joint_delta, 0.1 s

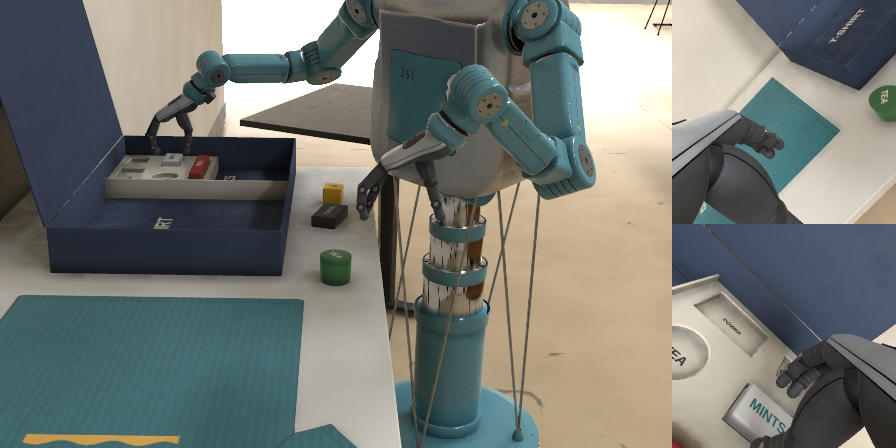R joints -18 50 27 100 34 -63 35, 368 -605 73, 0 0 -100, 77 -64 0, 55, tips 15 12 124, 22 82 125, 4 82 126. L joints 35 34 3 99 60 -99 -32, 500 330 203, 0 0 -100, -71 71 0, 96, tips 15 12 123, 21 -106 124, 4 -106 125. Torso joints 343. Base. Camera 1482 1322 690, -61 -72 -34, -77 64 2

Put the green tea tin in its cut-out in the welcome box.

R506525515543522449507521t500489500i500510500m500510500 L500500500499500500500500 B500500500
